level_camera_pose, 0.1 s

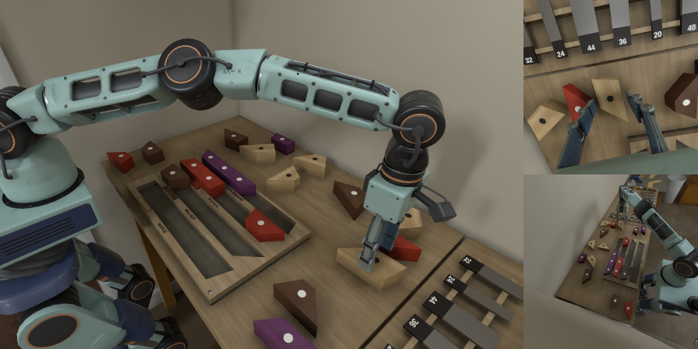R 215 468 402, -1 100 1, -73 0 -69, 67. Base. Camera 537, -1 57 82, 100 3 0
R554617350499600501427500431067 B500500500

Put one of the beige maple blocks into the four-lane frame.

R554620350
